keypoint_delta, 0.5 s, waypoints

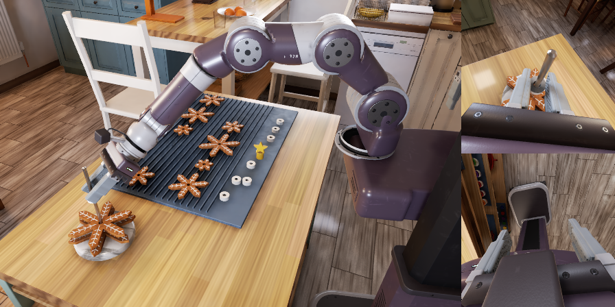R 631 419 795, 0 100 0, 99 0 -14, 94. L -317 539 585, -67 61 -41, -53 -1 85, 25. Base. Camera 693, 0 59 81, 100 -1 0

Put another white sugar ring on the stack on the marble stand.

L501574501502499496497499504 B500500500
